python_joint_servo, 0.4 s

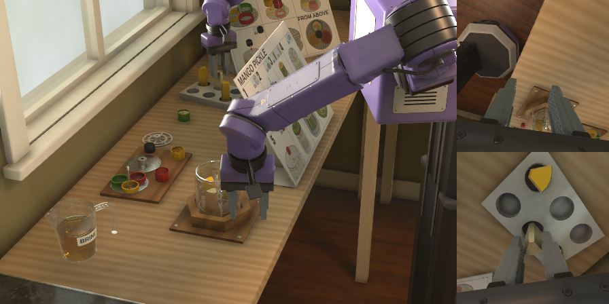R joints 141 72 3 86 93 64 -136, 430 -565 73, 0 0 -100, 90 43 0, 28. L joints 162 54 -5 121 -38 -58 -63, 400 334 167, -2 -21 -98, 99 -12 1, 46. Torso joints 817. Base. Camera 466 1516 944, -2 -88 -48, -100 4 -3
right.servo_j([2.457, 1.252, 0.052, 1.505, 1.618, 1.116, -2.374])
right.gripper.move(0.028)
left.servo_j([2.830, 0.946, -0.080, 2.109, -0.668, -1.004, -1.100])
left.gripper.move(0.046)
torso.move(0.817)
base.move(0.000, 0.000, 0.000)

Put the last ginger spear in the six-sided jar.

right.servo_j([2.649, 1.204, -0.043, 1.576, 1.607, 1.212, -2.347])
right.gripper.move(0.024)
left.servo_j([2.832, 0.947, -0.082, 2.108, -0.667, -1.006, -1.101])
